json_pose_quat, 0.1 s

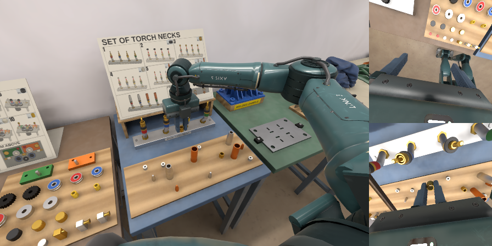R 508 -200 917, -1 0 -100, -2 -100 0, 17. L 314 364 1067, 0 0 -100, 0 -100 0, 110. Base. Head -24 41. Camera 106 -34 1315, 69 -31 -65, -41 -91 0
{"right": {"position": [0.508, -0.200, 0.917], "rotation": [0.001, -1.000, 0.012, 0.003], "gripper": 0.017}, "left": {"position": [0.314, 0.364, 1.067], "rotation": [0.000, 1.000, 0.000, 0.000], "gripper": 0.110}, "base": [0.000, 0.000, 0.000], "head": [-0.419, 0.714]}

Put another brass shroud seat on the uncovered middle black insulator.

{"right": {"position": [0.535, -0.222, 0.946], "rotation": [0.000, -1.000, 0.012, 0.001], "gripper": 0.010}}
